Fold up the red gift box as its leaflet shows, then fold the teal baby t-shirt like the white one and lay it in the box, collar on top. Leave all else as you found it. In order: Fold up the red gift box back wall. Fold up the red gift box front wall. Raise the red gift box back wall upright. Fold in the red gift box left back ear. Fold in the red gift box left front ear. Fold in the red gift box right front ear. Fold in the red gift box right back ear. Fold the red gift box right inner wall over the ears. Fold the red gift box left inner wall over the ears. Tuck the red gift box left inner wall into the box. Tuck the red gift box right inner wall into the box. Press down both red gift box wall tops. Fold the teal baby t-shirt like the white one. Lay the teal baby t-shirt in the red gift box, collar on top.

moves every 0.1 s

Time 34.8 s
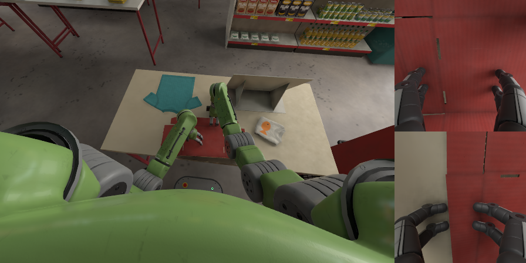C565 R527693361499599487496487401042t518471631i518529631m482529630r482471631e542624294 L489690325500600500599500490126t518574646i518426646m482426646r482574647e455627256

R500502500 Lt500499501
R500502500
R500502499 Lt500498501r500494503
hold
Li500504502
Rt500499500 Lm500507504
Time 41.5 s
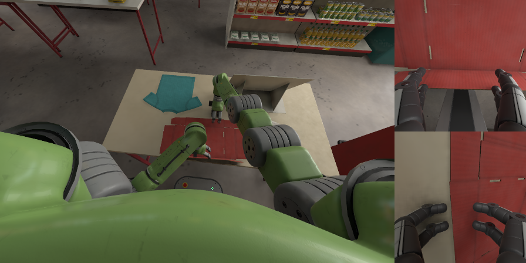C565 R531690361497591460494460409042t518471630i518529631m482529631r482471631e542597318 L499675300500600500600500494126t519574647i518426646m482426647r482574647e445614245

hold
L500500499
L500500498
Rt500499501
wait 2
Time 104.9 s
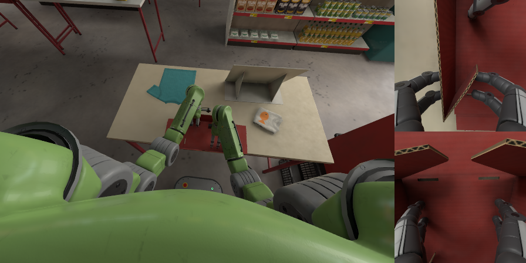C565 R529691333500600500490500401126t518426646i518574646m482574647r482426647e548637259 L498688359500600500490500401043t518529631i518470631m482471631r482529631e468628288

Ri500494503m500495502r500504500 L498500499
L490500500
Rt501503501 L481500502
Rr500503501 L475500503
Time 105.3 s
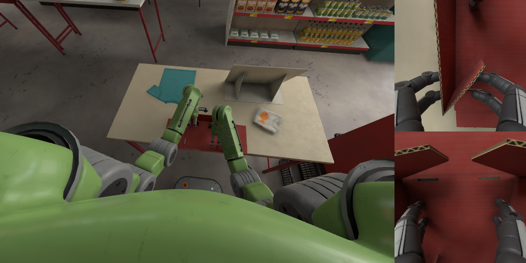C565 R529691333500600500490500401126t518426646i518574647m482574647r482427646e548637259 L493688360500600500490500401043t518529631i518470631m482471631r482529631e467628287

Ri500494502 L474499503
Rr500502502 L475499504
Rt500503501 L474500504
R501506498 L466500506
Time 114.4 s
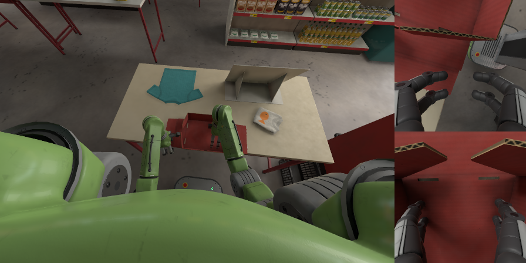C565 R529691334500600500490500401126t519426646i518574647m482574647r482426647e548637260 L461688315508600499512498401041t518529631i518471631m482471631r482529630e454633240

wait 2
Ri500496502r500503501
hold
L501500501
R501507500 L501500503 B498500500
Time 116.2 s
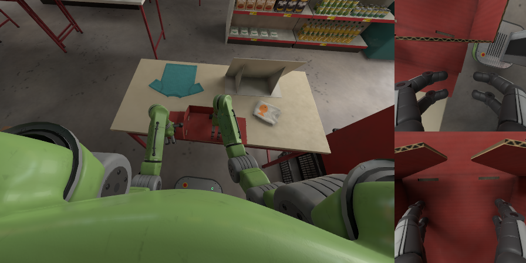C565 R531691349500600500489500401126t518426647i518574647m482574647r482426647e546634274 L462688331507600498511498401041t518529631i518471631m482471631r482529630e454634256

R503507513 L502500516 B484500500
R502507513 L502500515 B485500500
R502507511t500501500m500496501 L502500513 B486500500
R502507509 L502500512 B488500500
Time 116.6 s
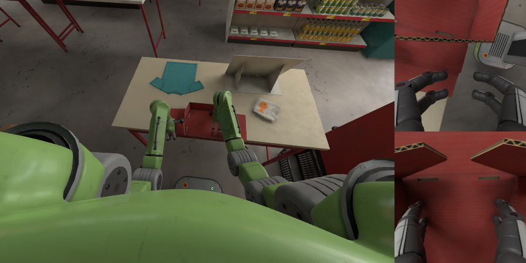C565 R532691355500600500489500401126t518426647i518574647m482574647r482426647e545632279 L463688337507600498511498401041t518529631i518471631m482471631r482529630e454634261

R502507508m500496501 L502500510 B489500500
R502507506i500496501 L501499508 B492500500
R502507504 L501500506 B493500500
R501507501 L501500504 B496500500
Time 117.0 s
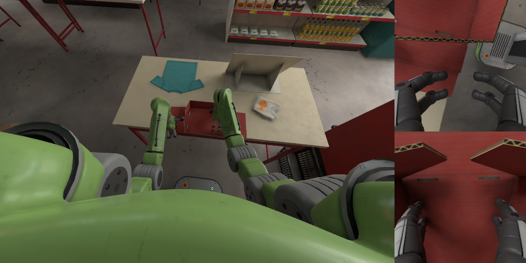C565 R532691358500600500489500401126t518426646i518574646m482574646r482426647e545630282 L464688340507600499511498401041t518529631i518471631m482471631r482529630e455634265

Rr500503501
hold
hold
R501507496t501502500
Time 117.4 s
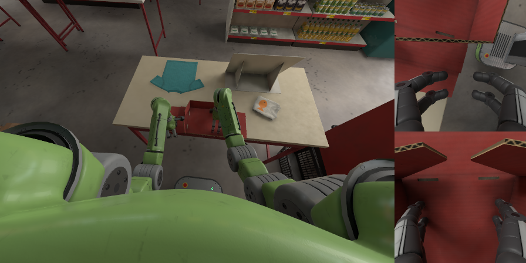C565 R532691358500600500489500401126t518426646i518574646m482574646r482426646e545630282 L464688340507600499511498401041t518529631i518471631m482471631r482529630e454634264

R501508494m500497502
R500509491i500496502
R500510488t500502501r500504501
R500510486
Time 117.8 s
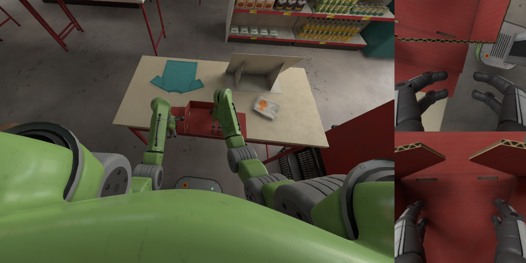C565 R532691356500600499490499401126t519426646i518572647m482572647r482426646e545630281 L464688339507600499511498401041t518529631i518471631m482471631r482529630e454634264

R500511485i500498501
R500511485t500503502i500499501r500504502
R500510486m500499500
R500511487m500500499
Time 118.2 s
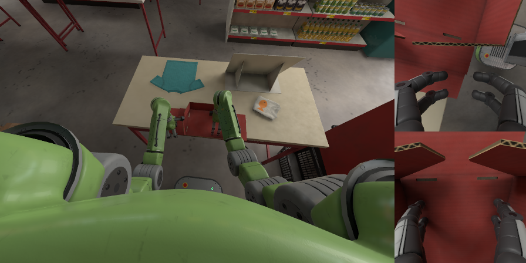C565 R532691354500600500490500401126t519425647i518572648m482572648r482426646e546632278 L464688340507600499511498401041t518529631i518471631m482471631r482529630e455634264

Ri500501500
R501511491t499504501m500501500
R501511492i500501499m500502500r500504502
Rt499503501i500501499
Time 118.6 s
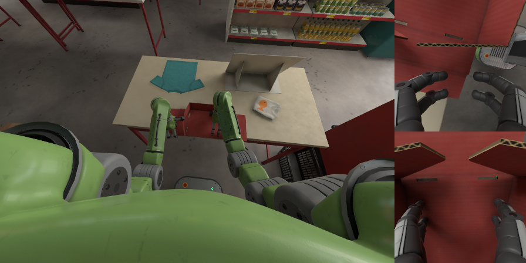C565 R531691353500600500490500401126t518426647i518573647m482573647r482426647e546632277 L464688340507600499511498401041t518529631i518471631m482471631r482529630e455634264

hold
hold
Ri500501500m500502500 L494499497499493498500
Ri500502500r500504501 L488499495498486496500
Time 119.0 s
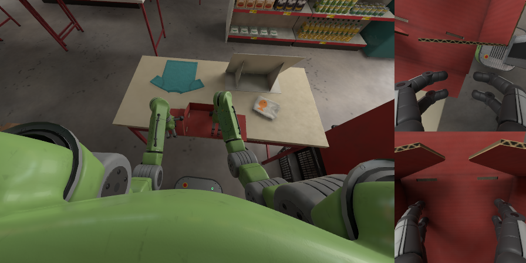C565 R531691353500600500489500401126t518426647i518573647m482573647r482426647e545632277 L462688339509600498517497402041t518529631i518471631m482471631r482529630e454633264

Rm500502499 L485499493498483496500
Rt500502501i500502499m500502499 L486498494498483496500
L489499494497483495500
L490500496496483495500
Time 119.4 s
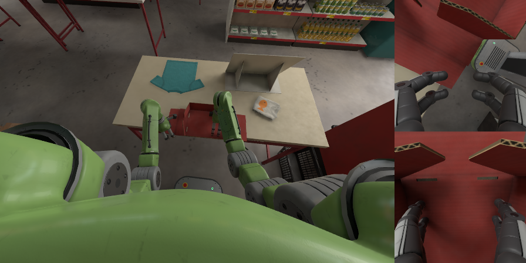C565 R531691353500600500489500401126t518426647i518573647m482573647r482426647e546632277 L457687337517599498540491409041t518529631i518471631m482471631r482529630e453632262

L492501496495483496500
R501511493i500503499m500503499 L492501496495483496500
L492502496495484495500
Rr500503501 L492502496495484495500
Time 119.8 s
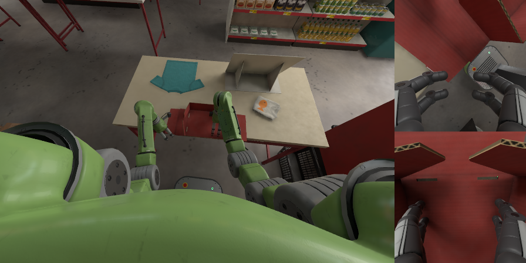C565 R531691353500600500489500401126t518426647i518574646m482574647r482426647e546632277 L454688335524597495559481422041t518529631i518471631m482471631r482529630e452631262

Rt500501500 L493502497495484495500
L494503497494483495500
L495504497494483495500
L495504497495484495500
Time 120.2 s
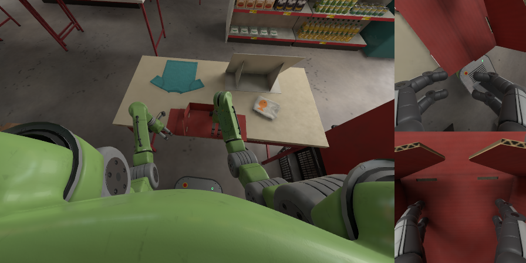C565 R531691353500600500489500401126t518426646i518574646m482574647r482426646e546632277 L451690334532594494574471440041t518529631i518471631m482471631r482529630e451630263

L496504498495484495500
L497504498495484495500
L498505499494484496500
R501511493m500502499 L499506499494484496500
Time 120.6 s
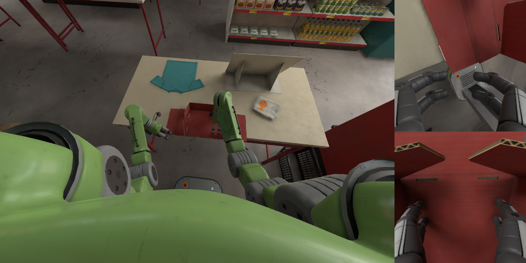C565 R531691353500600500489500401126t518426646i518574646m482574647r482426646e546632277 L450692334540592495583461460041t518529631i518471631m482471631r482529630e450629264

Rt500502501i500501500 L502506502493484496500
L504507504493484496500e497502507
Rm500502499 L506510506492484497500e497503508
Rr500503502 L506512506492486497500e497503508
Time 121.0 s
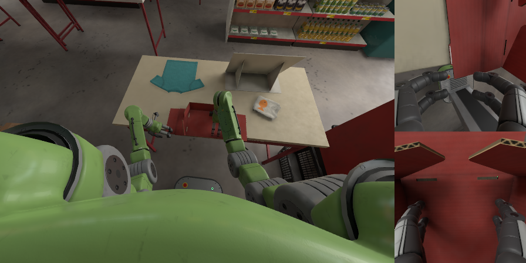C565 R532691353500600500489500401126t519426646i518574647m482574646r482426646e546632277 L452694336546589495587454485041t518529631i518471631m482471631r482529630e449629266

Rm500502499 L505508504495491498500
hold
L501500499
Rt500502501
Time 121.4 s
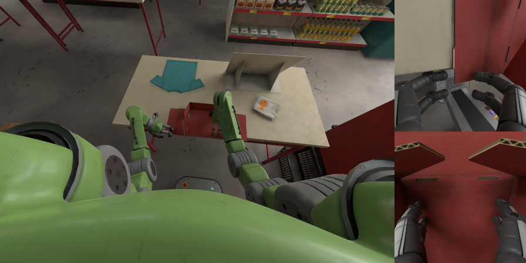C565 R532690353500600500490500401126t519426647i518574647m482575646r482426647e546632277 L453696336548588495587452491041t518529631i518471631m482471631r482529630e449629268

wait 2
Rm500501500
Rr500504501 L501499498
hold
Rt499502501
hold
Rm500500501
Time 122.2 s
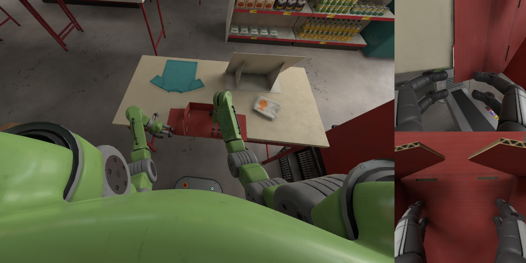C565 R532690353500600500489500401126t518426647i518574647m482575646r482426647e546632277 L453696336548588495587452491041t518529631i518471631m482471631r482529630e449629267

L504500499
L510500499
Rt500502500m500499500 L516499498
Ri500501500 L519499498
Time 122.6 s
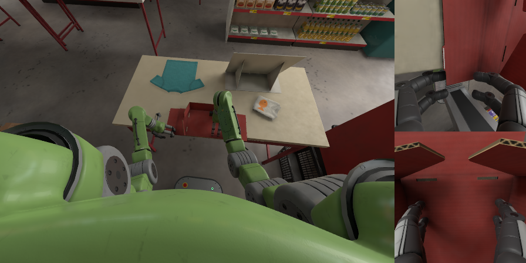C565 R532690353500600500489500401126t518426646i518574647m482575647r482426647e546632277 L457696336547588495587452491041t518529631i518471631m482471631r482529630e450629266

Ri500501500 L516498498
Ri500500501m500499500 L510494499
Rt500502501i500501500 L505491499501500500500
Ri500500499 L502489499502500502500
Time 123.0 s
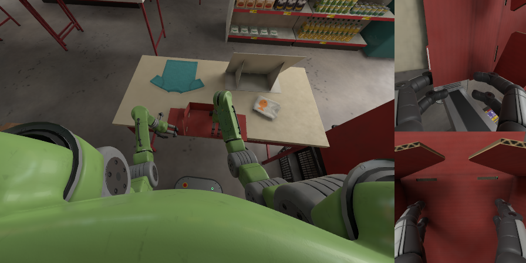C565 R532690353500600500490500401126t518426646i518574647m482575646r482426646e546632277 L461693335547588496588453490042t518529631i518471631m482471631r482529630e451629264

Ri500500499m500498500 L502489499503500504500
L502488500504500505500i500499500
Rt500503501m500498501 L503490503504500504500
L503493508504499504500
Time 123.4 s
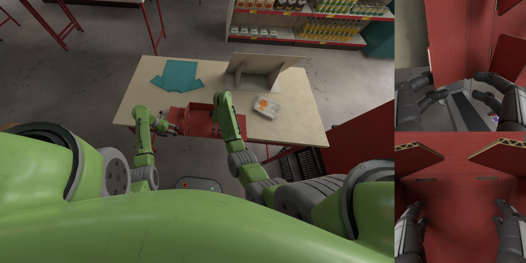C565 R531690353500600500490500401126t518425646i518574646m482575646r482425646e546632277 L461689336541591500590459488043t518529631i518470631m482471631r482529630e452628261

R501511494 L504496513503499504500i500501499
Rt500503502i500500501 L504498518502500504500t500501500
Rr500505502 L504499521501500504500i500502499
Rt500504502 L504500523500500505500
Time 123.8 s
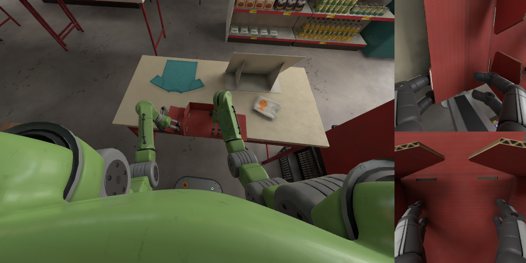C565 R532690353500600500490500401126t519426647i518574647m482575646r482426646e546632277 L462689344536593502593464488044t518529631i518470631m482471631r482529630e452628265

L504500525499500505500i500502499
Rm500497502 L504500526498500505500
L504499526497500505500i500503499
L505499525497500505500
